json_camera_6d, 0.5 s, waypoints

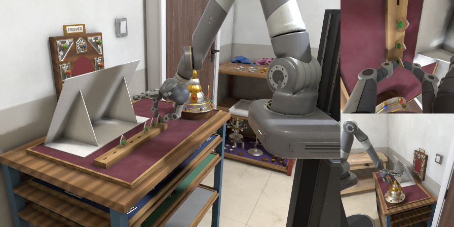R -33 12 1202, -41 75 51, -77 -59 25, 14, tips 0 -11 175, 30 126 155, 0 26 179, -30 127 155. Base. Camera 486, 0 -94 -34
{"arm": {"position": [-0.033, 0.012, 1.202], "rotation": [-0.488, 0.296, -0.821, -0.771, -0.587, 0.246], "gripper": 0.014, "thumb": [0.000, -0.011, 0.175], "index": [0.030, 0.126, 0.155], "middle": [0.000, 0.026, 0.179], "ring": [-0.030, 0.127, 0.155]}, "base": [0.000, 0.000, 0.000]}

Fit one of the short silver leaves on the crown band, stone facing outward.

{"arm": {"position": [-0.033, 0.012, 1.202], "rotation": [-0.488, 0.295, -0.821, -0.771, -0.587, 0.247], "gripper": 0.000, "thumb": [0.000, 0.009, 0.164], "index": [0.030, 0.126, 0.155], "middle": [0.000, 0.011, 0.177], "ring": [-0.030, 0.127, 0.155]}, "base": [0.000, 0.000, 0.000]}
